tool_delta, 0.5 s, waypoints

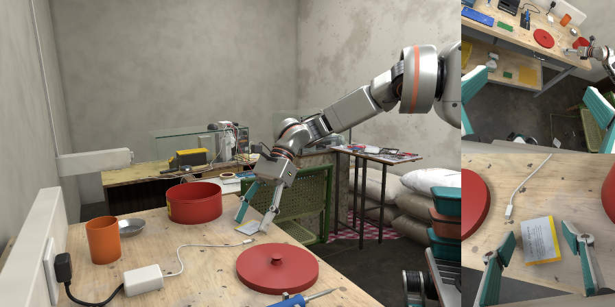R 37 361 784, -48 75 -46, -69 0 72, 77. L 693 47 595, -87 50 -5, -24 -32 92, 144. Camera 382, -1 22 97, 100 5 0

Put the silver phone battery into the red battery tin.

R499500501500500501492 L500500500
